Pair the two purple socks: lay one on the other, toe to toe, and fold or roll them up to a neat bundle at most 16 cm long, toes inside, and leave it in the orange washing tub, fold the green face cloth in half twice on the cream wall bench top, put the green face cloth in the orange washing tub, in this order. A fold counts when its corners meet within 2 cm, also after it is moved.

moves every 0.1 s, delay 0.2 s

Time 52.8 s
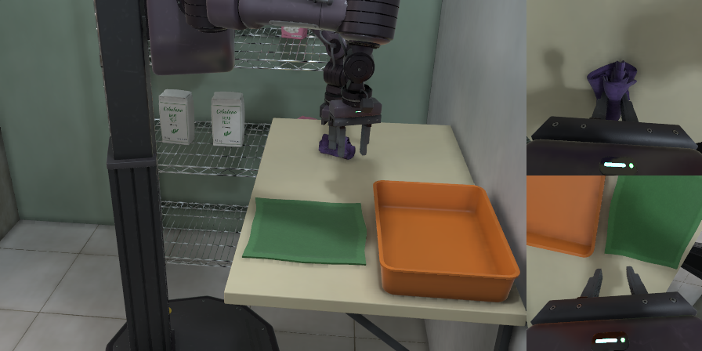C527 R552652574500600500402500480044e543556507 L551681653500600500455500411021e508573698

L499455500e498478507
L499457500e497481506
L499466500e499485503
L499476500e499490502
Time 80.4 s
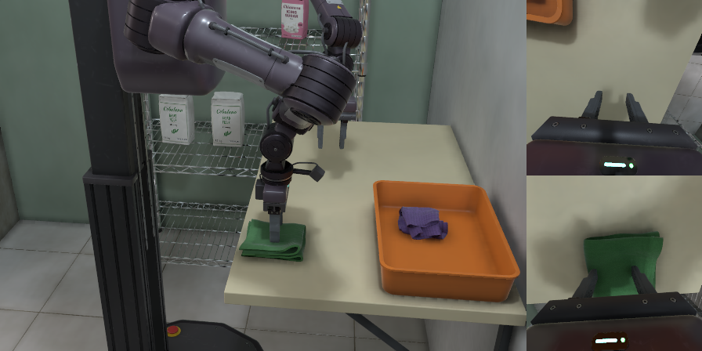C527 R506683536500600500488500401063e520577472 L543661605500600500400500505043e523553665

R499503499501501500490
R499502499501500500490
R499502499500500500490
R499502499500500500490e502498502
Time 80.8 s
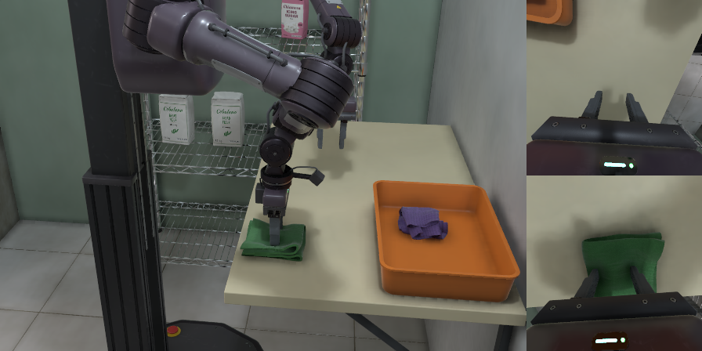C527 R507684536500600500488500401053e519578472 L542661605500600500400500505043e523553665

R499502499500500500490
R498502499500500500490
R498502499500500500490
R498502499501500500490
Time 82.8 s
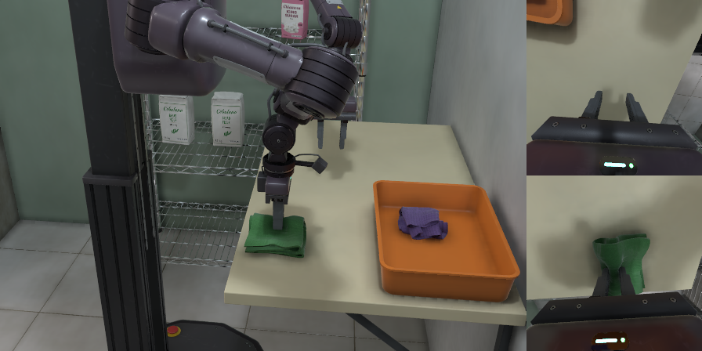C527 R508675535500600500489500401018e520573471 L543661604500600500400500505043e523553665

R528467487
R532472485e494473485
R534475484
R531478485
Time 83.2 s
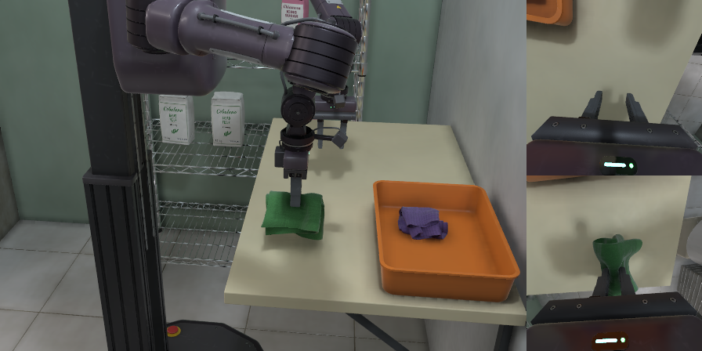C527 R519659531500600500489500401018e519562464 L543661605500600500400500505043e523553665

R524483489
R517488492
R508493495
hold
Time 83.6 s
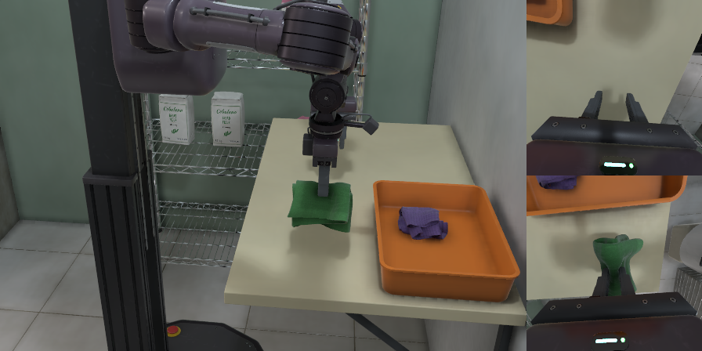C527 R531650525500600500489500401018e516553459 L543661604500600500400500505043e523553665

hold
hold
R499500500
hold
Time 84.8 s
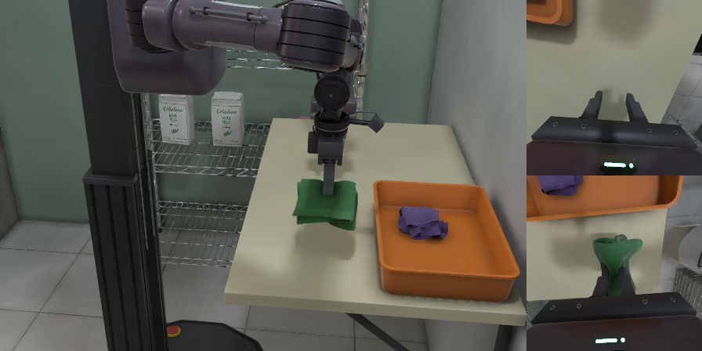C527 R533649525500600500489500401018e515552459 L543661605500600500400500505043e523553665

R509499495
R521499490
R533499485
R541499482
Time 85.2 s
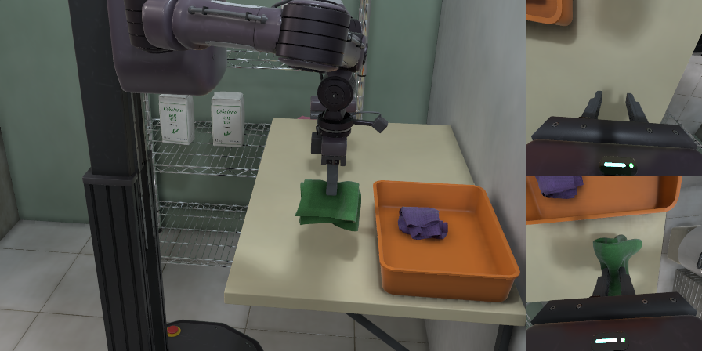C527 R536649523500600500489500401018e515552459 L542661605500600500400500505043e523553665

R544499480
R545499479e506495509
R546498479
R546498480
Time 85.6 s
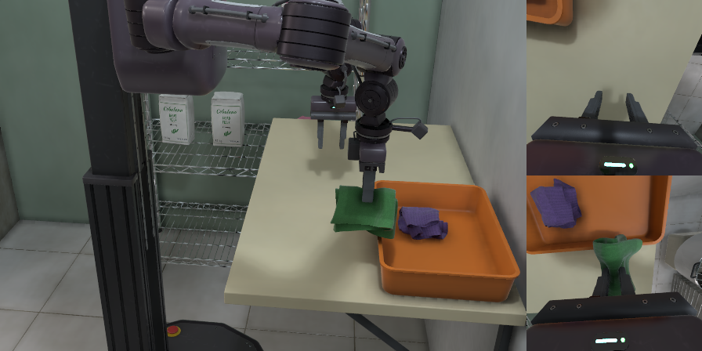C527 R554649516499600500489500401018e516552459 L543661604500600500400500505043e523553665

R545500480
R544503480
R538515482500501499500
R529528486
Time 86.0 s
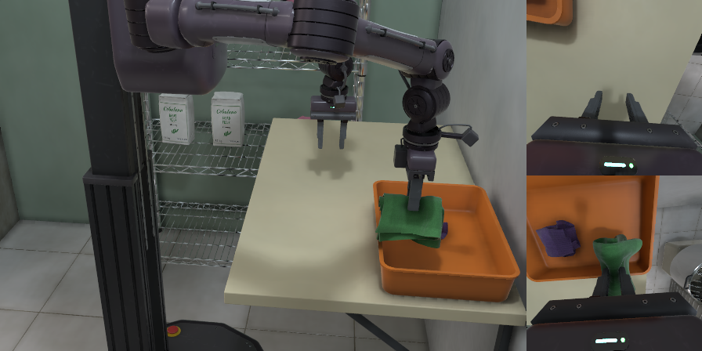C527 R575649507500600500489500401018e519551465 L543661604500600500400500505043e523553665

R516535492
R504535498
R498530500
R498525502
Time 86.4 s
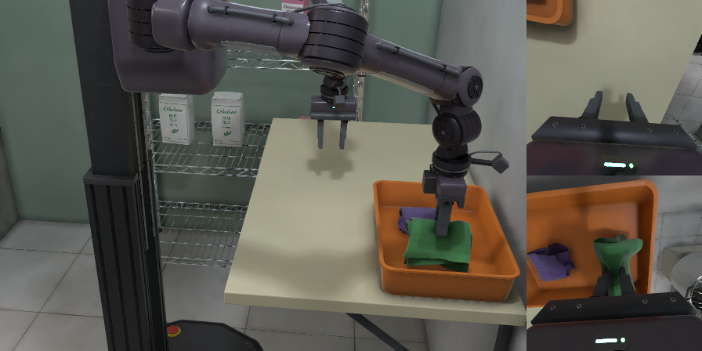C527 R586662502500600501488501401018e524558474 L543661605500600500400500505043e523553665

R499520509
R500516516
R501514518499500500500
R500513517
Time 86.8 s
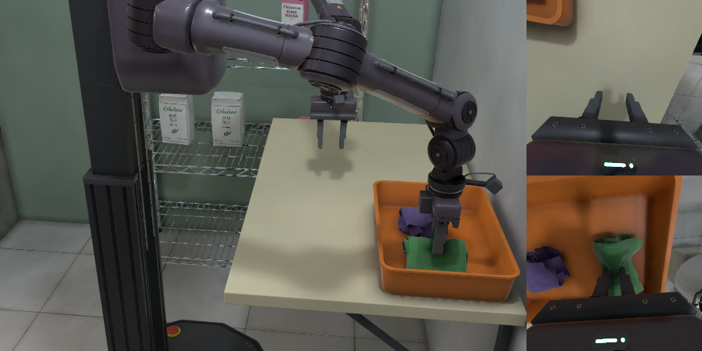C527 R586673505500600501488501401018e525566479 L542661604500600500400500505043e523553665

R500513512
R499513507
R499512503
R498511500
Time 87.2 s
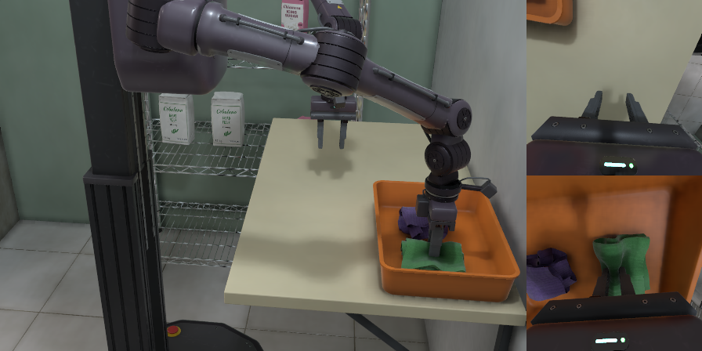C527 R587679512500600500488500401018e526571488 L543661605500600500400500505043e523553665

R498509499
R498506499500500500510
R498504499
R497504498500500500520
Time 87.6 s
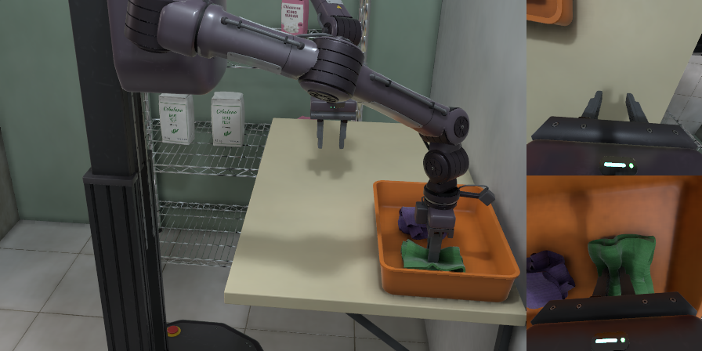C527 R587683512500600500488500401017e526574491 L542661605500600500400500505043e523553665

hold
R497504497500500500529
R497503497
R496503496501500500524
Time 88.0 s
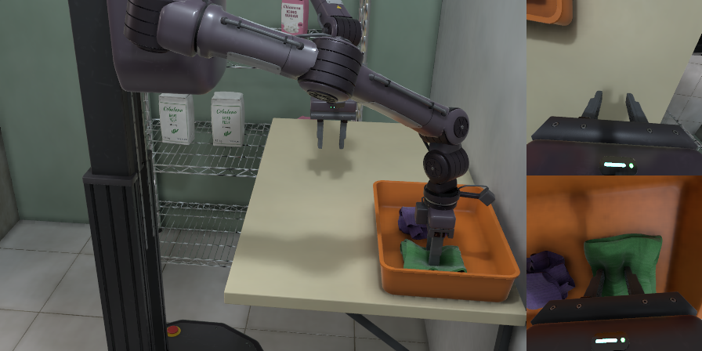C527 R588683512500600500488500401043e526575492 L542661605500600500400500505043e523553665

hold
R497503496
hold
hold
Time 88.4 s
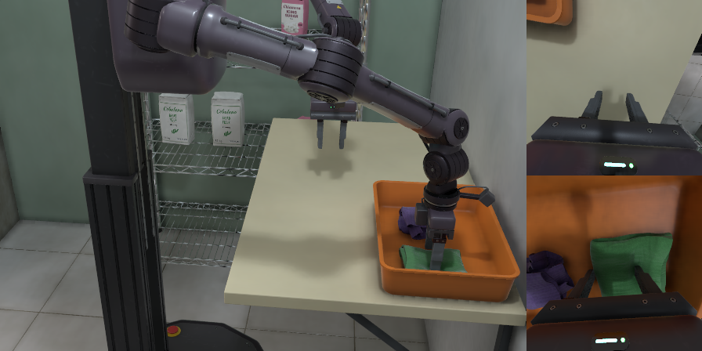C527 R587683512501600500488500401073e526575491 L542661605500600500400500505043e523553665

hold
R497490498
R497476497
R496462496
R493452496500499500500
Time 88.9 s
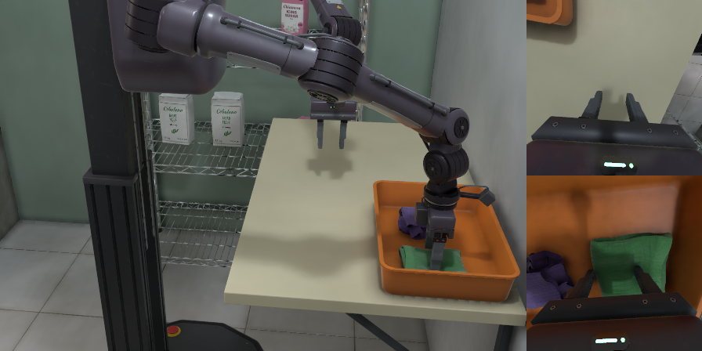C527 R587682512500600500488500401074e526573490 L543661605500600500400500505043e523553665

R488449491e497466474
R483454486e493468471
R483464485
R487475489
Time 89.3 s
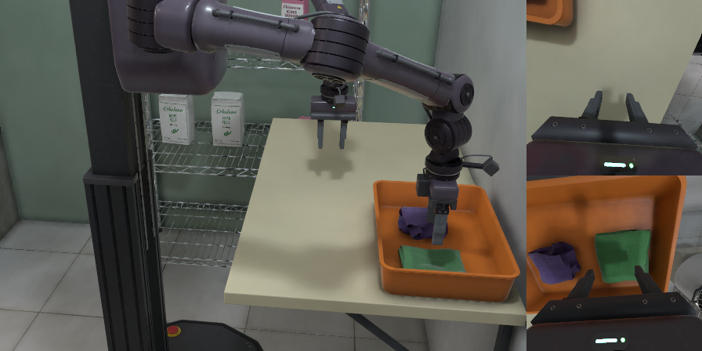C527 R585663509501600500489500401074e525560477 L543661604500600500400500505043e523553665

R493487494
hold
hold
hold
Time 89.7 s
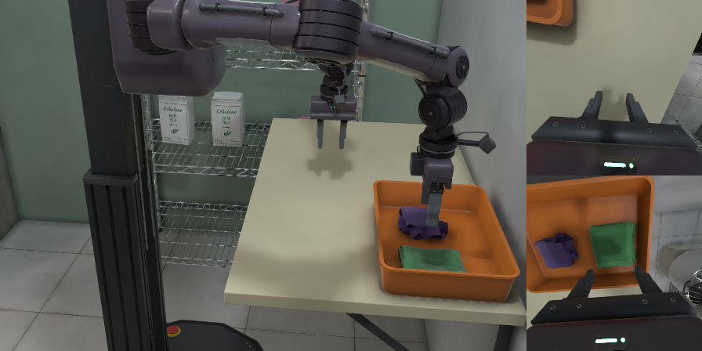C527 R580651504501600500489500401074e521552468 L542661604500600500400500505043e523553665

hold
hold
R498499499
R497499498
hold
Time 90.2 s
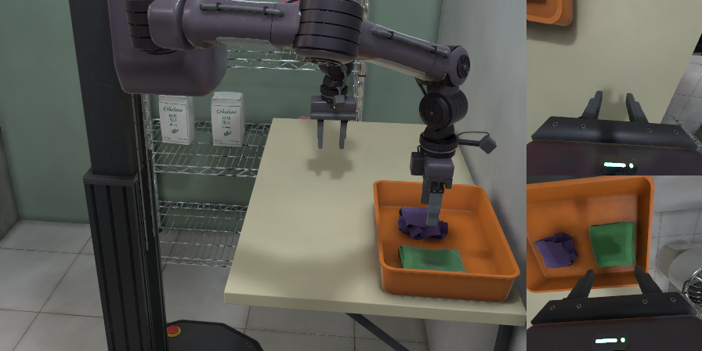C527 R580651504500600500489500401074e521552469 L543661605500600500400500505043e523553665

hold
hold
hold
hold
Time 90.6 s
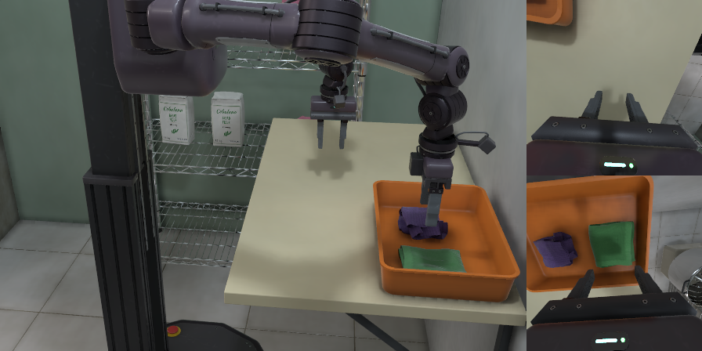C527 R580651504500600500489500401074e521552468 L543661604500600500400500505043e523553665

hold
hold
hold
hold
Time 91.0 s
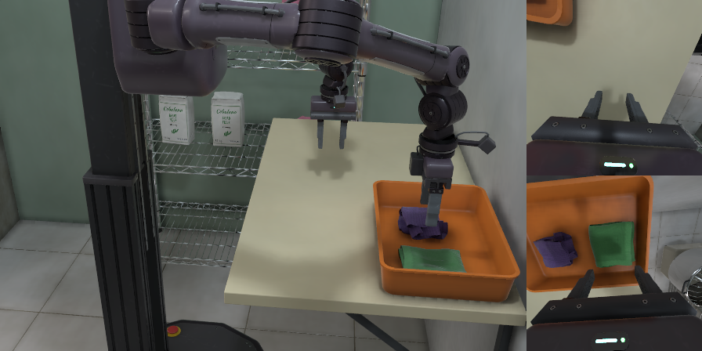C527 R580651504500600500489500401074e521552468 L543661605500600500400500505043e523553665

hold
hold
hold
hold
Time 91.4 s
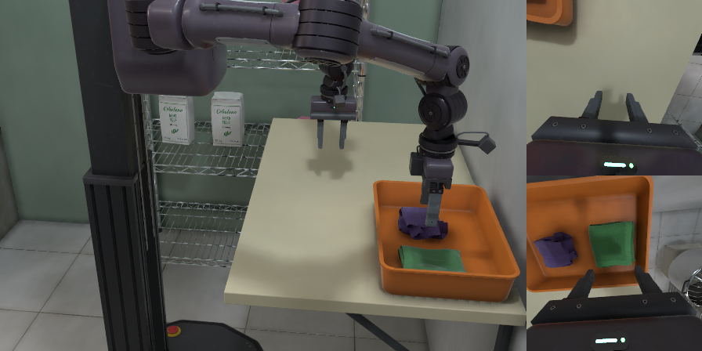C527 R580651504500600500489500401074e521552468 L543661605500600500400500505043e523553665

done
